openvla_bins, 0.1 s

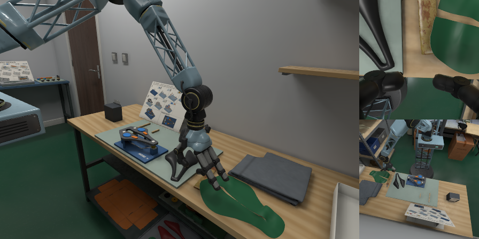R 49 190 699, -3 93 36, 75 26 -60, 38, tips 0 -33 158, 30 121 160, 0 29 160, -30 122 159. Base. Camera 514, 4 -93 -36

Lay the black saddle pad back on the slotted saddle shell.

124 129 130 128 121 125 62 128 129 128 128 128 128 128 128 128 128 128 128 128 128 128
